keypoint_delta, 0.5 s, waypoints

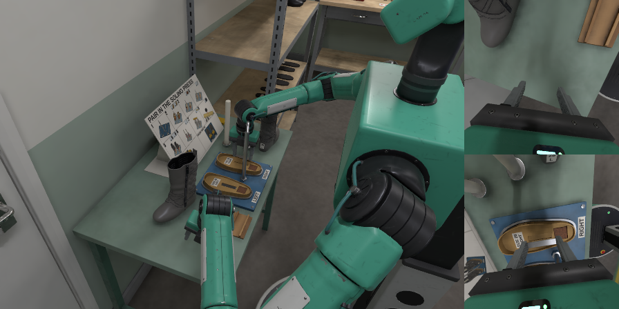R 80 827 1023, 1 100 0, 94 -1 -35, 59. L -66 831 598, -25 95 18, 91 29 -30, 67. Base. Camera 906, 3 63 78, 100 -4 0

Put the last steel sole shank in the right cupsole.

R495519499507500497489502504 L500500500501499500501499499 B500500500
